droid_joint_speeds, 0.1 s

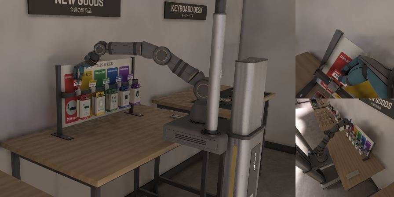R joints -19 49 13 43 -20 47 35, 658 277 293, 5 23 -97, 100 2 6, 0, tips 12 32 105, 18 45 106, 3 44 106. Torso joints 575. Base. Camera -687 1516 622, 57 -79 -22, -81 -59 3

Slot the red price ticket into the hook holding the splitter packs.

[0.00, 0.00, 0.00, 0.00, 0.00, 0.00, 0.00, 1.00, 0.000, 0.000, 0.000, 0.000, 0.000, 0.000, 0.000, 0.000, 0.000, 0.000, 0.000, 0.000, 0.00]
